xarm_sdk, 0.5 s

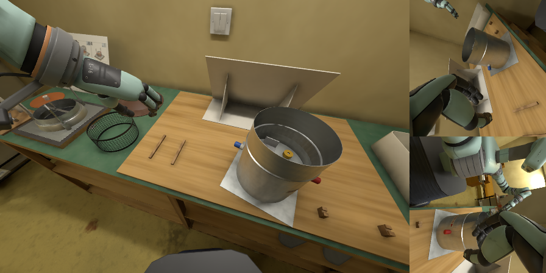R 274 -407 301, 43 5 -90, -10 99 0, 26, tips 12 20 104, 18 58 105, 4 58 105. L 411 107 275, 42 5 -90, -10 99 1, 26, tips 13 -20 104, 17 -59 105, 4 -58 105. Base. Head -4 36. Camera 184 -6 448, 67 -5 -74, -6 -100 1
right.set_servo_cartesian([273.6, -407.2, 300.7, 180.0, 25.4, -174.0])
right.set_gripper_position(274)
right.move_thumb(12.5, 19.8, 104.1)
right.move_index(17.6, 58.3, 105.0)
right.move_middle(3.7, 58.4, 105.1)
left.set_servo_cartesian([411.4, 106.9, 274.7, 179.3, 25.2, -174.5])
left.set_gripper_position(279)
left.move_thumb(13.0, -19.6, 103.9)
left.move_index(17.2, -58.8, 104.8)
left.move_middle(3.7, -58.4, 104.9)
base.move(0.0, 0.0, 0.0)
head.move(-3.6, 36.4)

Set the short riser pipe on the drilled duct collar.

finish()
